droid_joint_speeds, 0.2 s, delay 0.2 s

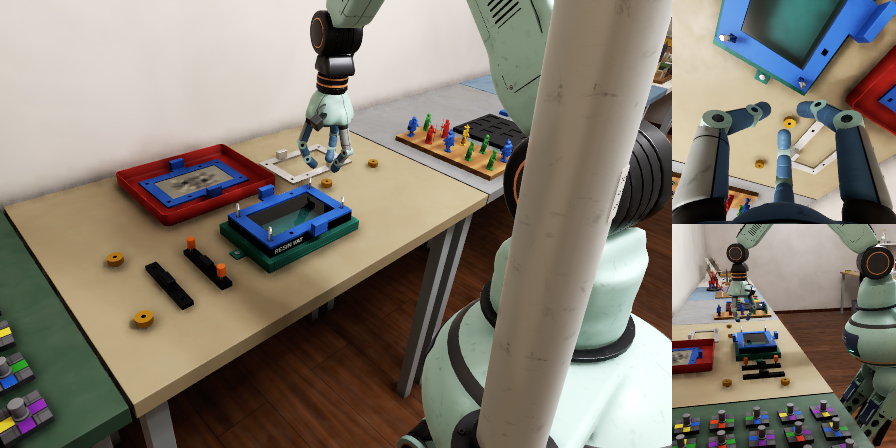R joints 14 30 101 3 41 -18, 473 -124 98, 1 0 -100, 100 2 1, 35, tips 0 -26 146, 22 12 146, -22 13 147. Torso joints 268. Base. Camera -133 478 509, 57 -61 -55, -69 -72 8

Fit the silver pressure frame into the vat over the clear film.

[0.20, 0.52, -1.01, -0.02, 0.53, -0.12, 0.75, 0.000, 0.000, 0.000, 0.000, 0.000, 0.000, 0.000, 0.000, 0.000, 0.000, 0.000, 0.000, 0.00]
